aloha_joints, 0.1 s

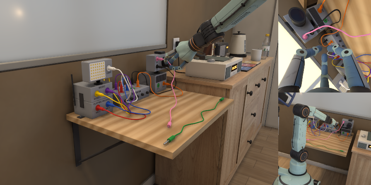R joints 22 -9 120 -90 -10 -33, 539 -161 184, 80 -17 -57, -12 89 -44, 18, tips 0 -17 147, 15 8 147, -15 8 147. Torso joints 21. Base. Camera 17 776 348, 58 -77 -28, -80 -60 0
[0.382, -0.158, 2.103, -1.577, -0.181, -0.580, 0.13, 0.000, -0.017, 0.147, 0.015, 0.008, 0.147, -0.015, 0.008, 0.147, 0.021, 0.000, 0.000, 0.000]

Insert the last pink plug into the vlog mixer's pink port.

[0.274, -0.197, 2.162, -1.355, -0.014, -0.437, 0.12, 0.000, -0.017, 0.147, 0.015, 0.008, 0.147, -0.015, 0.008, 0.146, 0.021, 0.000, 0.000, 0.000]
